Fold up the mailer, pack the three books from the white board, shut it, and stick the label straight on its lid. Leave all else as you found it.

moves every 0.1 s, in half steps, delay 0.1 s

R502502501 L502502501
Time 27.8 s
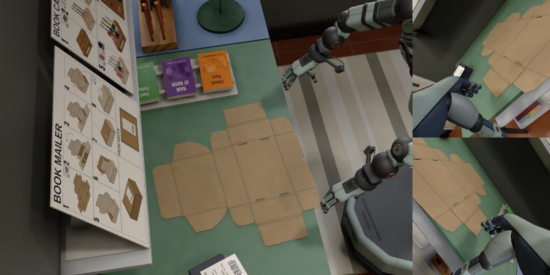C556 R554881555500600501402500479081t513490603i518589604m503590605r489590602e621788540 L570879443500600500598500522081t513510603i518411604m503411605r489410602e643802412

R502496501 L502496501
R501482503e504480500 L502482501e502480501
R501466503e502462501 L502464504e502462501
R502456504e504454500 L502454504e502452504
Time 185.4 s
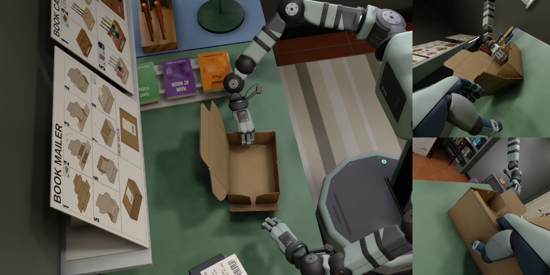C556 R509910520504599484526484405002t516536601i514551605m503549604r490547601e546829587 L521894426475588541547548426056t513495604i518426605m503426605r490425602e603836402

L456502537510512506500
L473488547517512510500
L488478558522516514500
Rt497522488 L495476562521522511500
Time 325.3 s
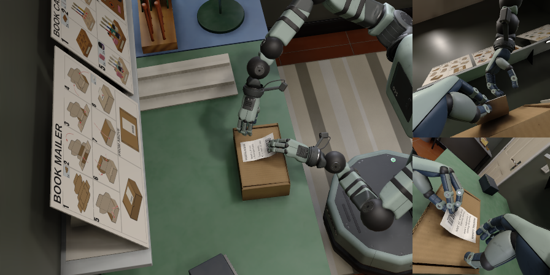C556 R510886510501600500465500406036t513515604i518563605m503563605r489564602e561812580 L526889501416537541547586519000t512466604i517458605m504455605r490455601e595878430

R493536442500484500500
R498546473499492502500
R500544496
R502534501
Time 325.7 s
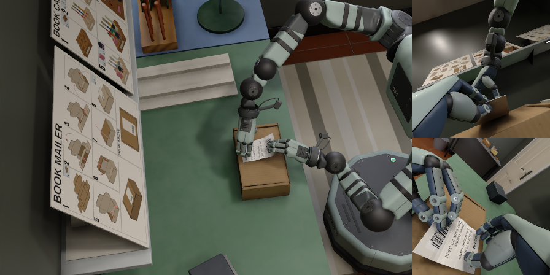C556 R508893499501600500474500403036t513515604i518563605m503563605r489564602e558817572 L526889501416536541547586519000t512466604i517458605m504455605r490455601e595878430

R502518501
Lt503488495i500511495
Lt503486494i500512494m500503499
R502516504t500502500 Lt503484493i499513494r500501500
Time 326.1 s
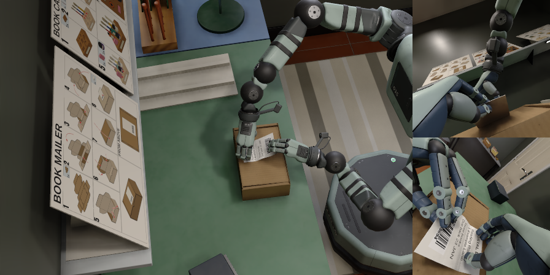C556 R508895499500600499474499403036t513514604i518563605m504562605r489564602e557819571 L526889501416536541547586519000t513466604i518458605m504455605r490455601e595878430

Lt502488495i499509496
Rm500502501 L502500501t501496499i501504499m500501500r499500500
L502498501t501501500i502500500m500499500r500499500e506504494
Rt499503500 L502498501t500501500r500498500e510506492
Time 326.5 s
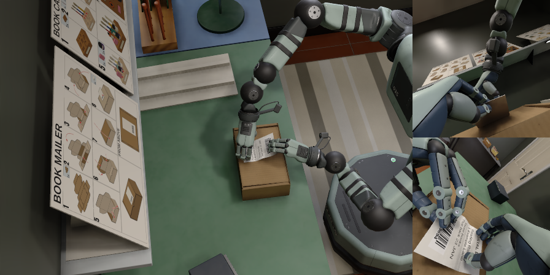C556 R508895499500600499474499403036t513514604i518563605m504562605r489564602e557819571 L526889501416536541547586519000t512466604i518457606m503455605r490456601e596879430

L500498500t501501500i501499500m500499500e509506494
Lt501501500i501495501m500498500r500498500e506502494
Rm499503501 L498498499t502502500i501493501m500496500r500496500
L497498501t502507500i501487500m500493500r500493500e506504494
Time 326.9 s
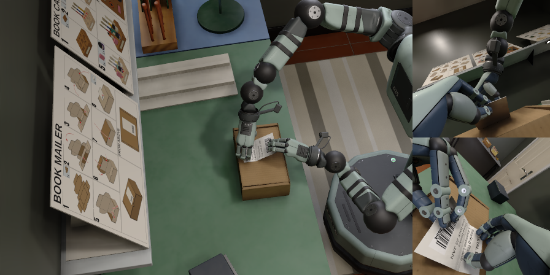C556 R508895499500600499474499403036t513514604i518563605m504563605r489564602e557819571 L526888501416536541547586519000t511469604i518459605m503454605r490454601e597880429

Rt499504500 L499498502t502512500i500486500m500490500r500491501e509508494
L499500502t502517500i499486500m500489500r500488501e508506495
L497498501t503519499i499487499m500489500r500487501e507502497
L499500502t504520498i499488499m500489500r500487500e507504497
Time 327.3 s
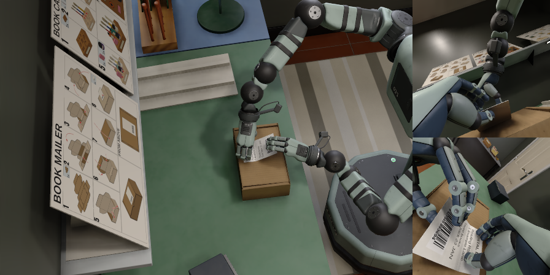C556 R508895499500600499474499403036t512515604i518563605m503563605r489564602e557819571 L526887501416536541547586519027t511482604i518443606m503442605r490442602e599882428

Rm500503502 L499498502t504520498i500488499m500489500r500489500e505504496
Lt505519497i500488500m500488500r500489500
L504498500498500499500t506514498i500491500
Rt499505500 L514498499490504496500
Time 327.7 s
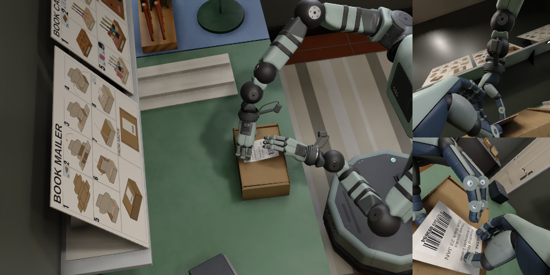C556 R508895499500600499474499403036t513514605i518563605m503563605r489564602e557819571 L525887501416536540547586519062t510503602i518428605m503428605r490427603e600883428

L524496499478508494500t504502500
L526494495472508492500t498492502
L526496495471508494500t497490503
L526496495473510495500t497491502e503450464
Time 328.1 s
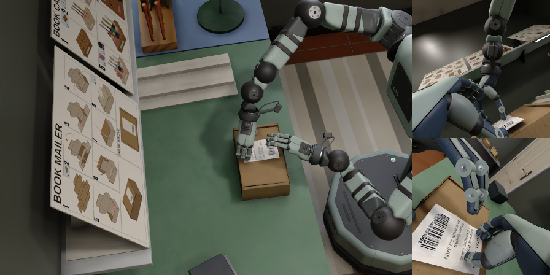C556 R508895499500600499474499403035t513516605i518563605m503563606r489564602e557819571 L530885500420546538551586503066t515504603i518425605m503425605r490425602e601877421

L525494497473510495500
Rm500503501 L525496497472508492500
L524498496474508493500
L515498498483506497500
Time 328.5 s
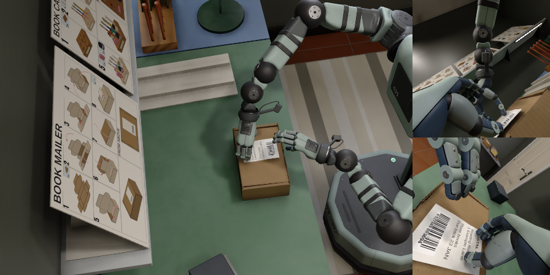C556 R508895499500600499474499403035t513516605i518563605m503563606r489564602e557819571 L536884499424557532554582482059t513497604i518425605m503425605r490425602e603867415

hold
hold
hold
hold
Rm501503500
